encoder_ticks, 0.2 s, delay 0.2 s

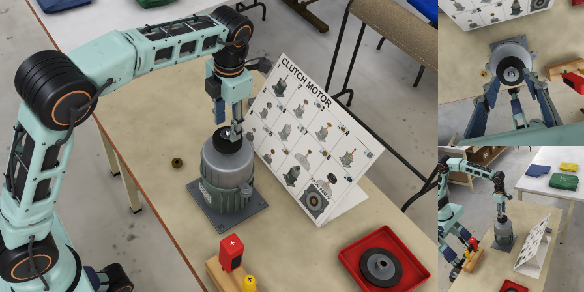R joints 1 21 11 85 -4 74 9, 534 57 323, 0 0 -100, 2 -100 0, 53. Torso joints 307. Base. Camera 140 -520 1130, 33 52 -79, 84 -54 0
2065,2290,2169,3014,2004,2892,2145,53,307,0,0,2048

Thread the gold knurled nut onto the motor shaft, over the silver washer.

2043,2270,2204,2984,1997,2943,2056,50,307,0,0,2048
